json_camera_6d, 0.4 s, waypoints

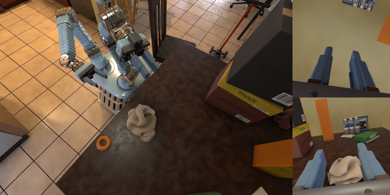R -228 -86 663, 84 47 -28, -54 72 -44, 55. L 12 -83 415, 57 80 -18, 78 -46 43, 32. Camera 795, 5 -46 -89
{"right": {"position": [-0.228, -0.086, 0.663], "rotation": [0.004, -0.518, -0.856, -0.545, 0.716, -0.436], "gripper": 0.055}, "left": {"position": [0.012, -0.083, 0.415], "rotation": [-0.269, 0.383, 0.884, 0.777, -0.455, 0.434], "gripper": 0.032}}

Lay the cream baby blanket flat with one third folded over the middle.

{"right": {"position": [-0.228, -0.086, 0.663], "rotation": [0.005, -0.519, -0.854, -0.545, 0.715, -0.438], "gripper": 0.055}, "left": {"position": [0.023, -0.059, 0.515], "rotation": [-0.270, -0.066, 0.961, 0.855, -0.476, 0.208], "gripper": 0.050}}
